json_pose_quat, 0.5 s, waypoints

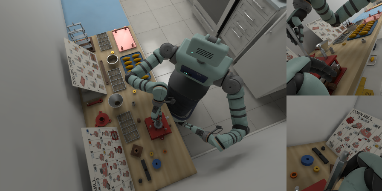R 543 -26 189, 8 44 -89, 99 -14 2, 3, tips 12 27 104, 13 47 105, 5 38 53. L 439 159 100, -28 -31 -91, -25 94 -25, 64, tips 13 -1 104, 18 -78 105, 4 -77 105. Base. Camera 743 21 1047, -31 -24 -92, -55 83 -3
{"right": {"position": [0.543, -0.026, 0.189], "rotation": [0.143, -0.734, -0.639, -0.182], "gripper": 0.003, "thumb": [0.012, 0.027, 0.104], "index": [0.013, 0.047, 0.105], "middle": [0.005, 0.038, 0.053]}, "left": {"position": [0.439, 0.159, 0.100], "rotation": [0.161, 0.107, -0.970, 0.144], "gripper": 0.064, "thumb": [0.013, -0.001, 0.104], "index": [0.018, -0.078, 0.105], "middle": [0.004, -0.077, 0.105]}, "base": [0.000, 0.000, 0.000]}

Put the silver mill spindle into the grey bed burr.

{"right": {"position": [0.542, -0.026, 0.185], "rotation": [0.141, -0.736, -0.636, -0.182], "gripper": 0.000, "thumb": [0.014, 0.035, 0.102], "index": [0.015, 0.039, 0.103], "middle": [0.005, 0.038, 0.054]}, "left": {"rotation": [0.160, 0.107, -0.971, 0.144]}}
